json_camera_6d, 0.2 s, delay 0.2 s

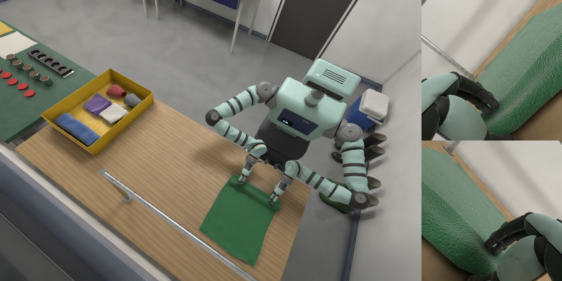R 170 219 1075, -28 73 62, -47 46 -75, 37, tips 13 15 105, 18 64 106, 4 64 106. L 324 307 1040, -29 73 62, 47 -45 76, 37, tips 13 -14 104, 18 -63 106, 3 -64 105. Base. Camera 1832, 10 -52 -85
{"right": {"position": [0.170, 0.219, 1.075], "rotation": [0.837, 0.504, -0.214, -0.469, 0.458, -0.755], "gripper": 0.037, "thumb": [0.013, 0.015, 0.105], "index": [0.018, 0.064, 0.106], "middle": [0.004, 0.064, 0.106]}, "left": {"position": [0.324, 0.307, 1.040], "rotation": [-0.836, -0.506, 0.214, 0.468, -0.454, 0.758], "gripper": 0.037, "thumb": [0.013, -0.014, 0.104], "index": [0.018, -0.063, 0.106], "middle": [0.003, -0.064, 0.105]}, "base": [0.000, 0.000, 0.000]}

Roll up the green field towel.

{"right": {"position": [0.167, 0.224, 1.074], "rotation": [0.838, 0.503, -0.214, -0.435, 0.377, -0.818], "gripper": 0.022, "thumb": [0.013, 0.021, 0.105], "index": [0.018, 0.055, 0.106], "middle": [0.004, 0.054, 0.106]}, "left": {"position": [0.321, 0.312, 1.039], "rotation": [-0.836, -0.506, 0.214, 0.435, -0.373, 0.819], "gripper": 0.023, "thumb": [0.013, -0.020, 0.104], "index": [0.018, -0.054, 0.106], "middle": [0.003, -0.055, 0.105]}, "base": [0.000, 0.000, 0.000]}
